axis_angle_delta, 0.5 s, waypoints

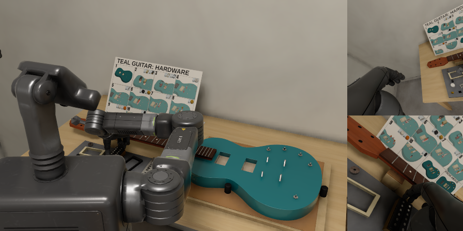R 535 -23 33, 0 0 -100, 92 -39 0, 75, tips 16 2 125, 24 92 126, 6 91 125, -10 40 66, -21 39 59. L 389 270 460, 1 -1 -100, -100 0 -1, 96, tips 15 12 123, 21 -106 124, 4 -106 125, -13 -107 122, -28 -104 102. Base. Camera -529 -263 817, 86 2 -51, 1 -100 -2

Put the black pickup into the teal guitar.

right position: 0.0 0.0 0.0; gripper: 4.9; thumb: 0.1 2.6 -0.2; index: -0.1 -1.4 -0.1; middle: 0.0 -1.5 -0.2; ring: 0.0 0.0 -0.4; little: 0.1 0.1 -0.4
left position: 0.0 0.0 0.0; rotation: 0.92 -0.39 -0.06 0.1
base: 0.0 0.0 0.0
